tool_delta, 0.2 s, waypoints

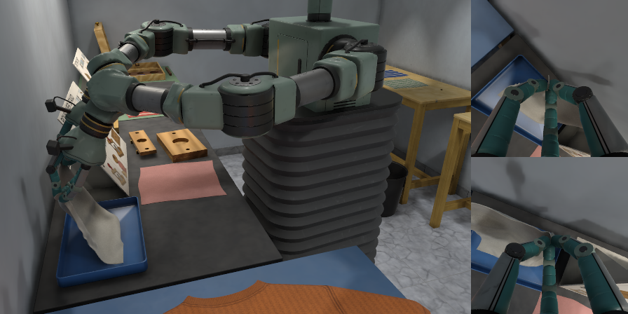R -416 410 882, -47 85 -24, -21 16 97, 0, tips 0 -7 148, 9 6 148, -5 2 146. L -365 411 719, -51 84 -16, -85 -53 -8, 0, tips 0 6 148, 8 -8 148, -7 -1 147. Base. Camera 607, 0 42 91, 100 1 0

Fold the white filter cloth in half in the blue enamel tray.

R496504533501502500504t500515492i481489487m514492490 L499496533502500500504t500485492i483513488m517507489 B500500500
